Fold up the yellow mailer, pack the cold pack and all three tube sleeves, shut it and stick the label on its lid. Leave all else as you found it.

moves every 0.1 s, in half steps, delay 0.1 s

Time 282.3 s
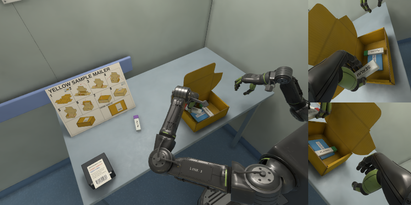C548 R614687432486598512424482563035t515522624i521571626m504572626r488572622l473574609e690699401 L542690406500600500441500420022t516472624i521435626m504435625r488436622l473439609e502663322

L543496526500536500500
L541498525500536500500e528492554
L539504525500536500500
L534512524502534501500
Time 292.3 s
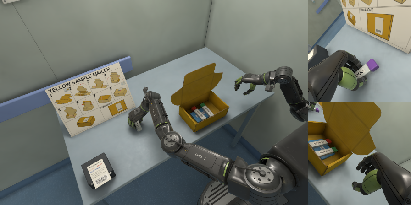C548 R614687432486598512424482563035t515522624i521571626m504572626r488572622l473574609e690699401 L463720404500600500597500526022t517471624i520433625m503434625r487436622l473437609e513667338

L501492498
L501464498
L501438498
L501450498
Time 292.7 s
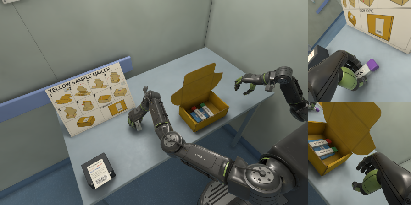C548 R614687432486598511424482563035t515522624i521571626m504572626r488572622l473574609e690699401 L463715404500600500597500526022t517471624i520433625m503434625r487436622l473437609e511664337

hold
Lt499475490m501507497
hold
L501490498
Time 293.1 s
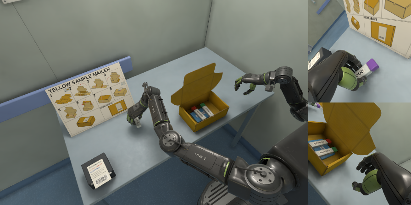C548 R614687432486598512424482563035t515522624i521571626m504572626r488572622l473574609e690699401 L463711404500600500597500526022t517471624i520433625m504434625r487436622l473437609e511663337

L502454494500512500500
L505416489500524500500t498475491i500516495e468468462
L518406471500530500500
L534418453500532500500
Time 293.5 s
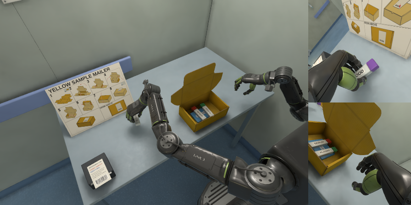C548 R614687432486598511424482563035t515522624i521571626m504572626r488572622l473574609e690699401 L464700403500600500599500515022t517471624i520433625m504434625r487436622l473437609e505659329

L556446446500532500500
L576468449500532500500
L591488455498530499500
L600496456500530497500e486506448
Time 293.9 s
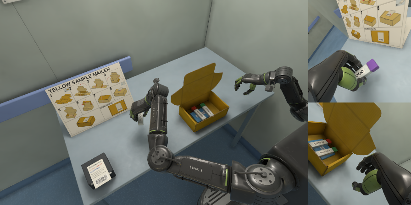C548 R614687431486598512424482563035t515522624i521571626m504572626r488572622l473574609e690699401 L477689392499600500600501491022t516471624i521434625m504434625r487436622l473437609e498659314

L602500457500532497500e490506456
L602498460498532499500e493504465
L602500475498530499500
L598500494500530497500
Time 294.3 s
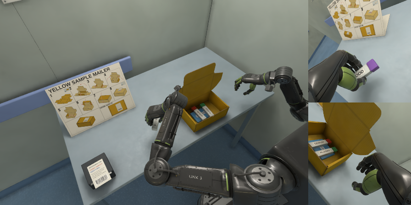C548 R614687432486598512424482563035t515522624i521571626m504572626r488572622l473574609e690699401 L498689384498600500595502469022t516471624i521434625m504434625r487436622l473437609e497660306

L597500523500532497500
L595498546498532499500
L592498556500530500500t498474491e521504570
L592498556501530498500e526500570
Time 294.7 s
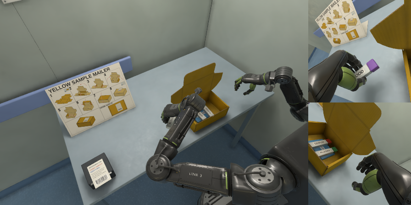C548 R614687432486598512424482563035t515522624i521571626m504572626r488572622l473574609e690699401 L518690390499600500585501448022t516471624i521434625m504434625r487436622l473437609e500662317

L592496556501532498500
L592496556500532500500
L591498555500530500500
L591498555501530498500
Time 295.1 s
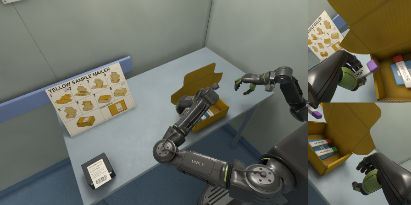C548 R614687432486598512424482563035t515522624i521571626m504572626r488572622l473574609e689699401 L538690403499600500571500429022t515472624i521434625m504434625r487436622l473437609e508663333

L590498557501532498500e541496559
L586502555501530498500e544494556
L567524543501522498500e536510538
L544550531503516500500e528522523
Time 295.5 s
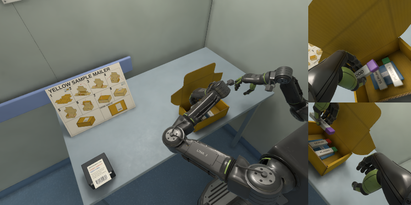C548 R614687432486598512424482563035t515522624i521571626m504572626r488572622l473574609e690699401 L557690415500600500554500416022t515472624i521434625m504434625r487436622l473437609e517663344

L520578517
L504590505
L497566498
L497532498500500500500
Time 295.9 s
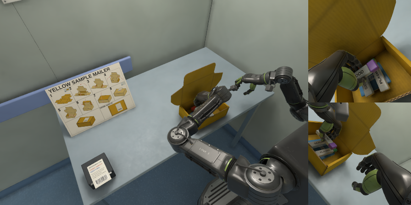C548 R614687432486598511424482563035t515522624i521571626m504572626r488572622l473574609e689699401 L561707419500600500549500413022t515472624i521434625m504434625r487436622l473437609e519671343

L498512499
L500510497t499480493i500511497m500505498r501504499
L500506497t499493498i500504499m500502499r500501500
Lt500501500i500499500m500499500r500499500l500499500
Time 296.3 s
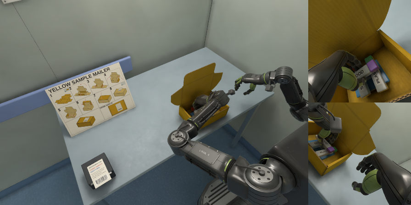C548 R614687432486598511424482563035t515522624i521571626m504572626r488572622l473574609e690699401 L561711419500600500549500413023t515472624i521434625m504434625r487435622l473437609e519673343

Lt500503500i500497500m500497500r500497500l500496500
Lt500504500i500495500m500495500r500495500l500494500
hold
Lt500503500i500499500r500495500l500493500
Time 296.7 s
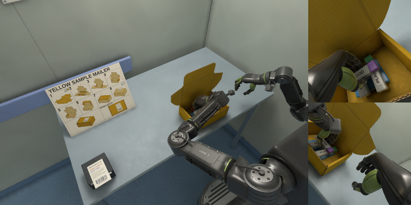C548 R614687432486598511424482563035t515522624i521571626m504572626r488572622l473574609e690699401 L561711419500600500549500413031t515476624i521430625m504430625r487431622l473432609e519673343

hold
Li500500501r500499499
Li500499500
hold
